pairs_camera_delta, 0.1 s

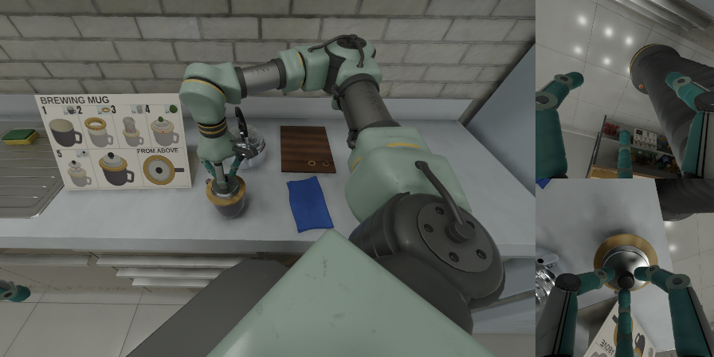R -117 -5 572, 0 66 75, -80 45 -40, 30, tips 0 -23 146, 20 11 146, -20 11 147. L -383 196 256, 0 66 75, 64 -58 51, 117, tips 0 67 147, 57 -33 147, -57 -33 147. Base. Head -44 48. Camera 575, 0 -66 -75

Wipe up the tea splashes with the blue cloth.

R: position x=+28 y=-15 z=-12 rotation rx=+0.0 ry=+0.1 rz=+0.0 grip=-7 thumb thumb_x=+0 thumb_y=+4 thumb_z=-1 index index_x=-4 index_y=-2 index_z=-1 middle middle_x=+5 middle_y=-3 middle_z=-2 | L: position x=+0 y=+0 z=+0 rotation rx=+0.1 ry=+0.0 rz=+0.0 grip=+1 thumb thumb_x=+0 thumb_y=+0 thumb_z=+0 index index_x=+0 index_y=+0 index_z=+0 middle middle_x=+0 middle_y=+0 middle_z=+0 | base forward=+0 left=+0 turn_left=+0.0
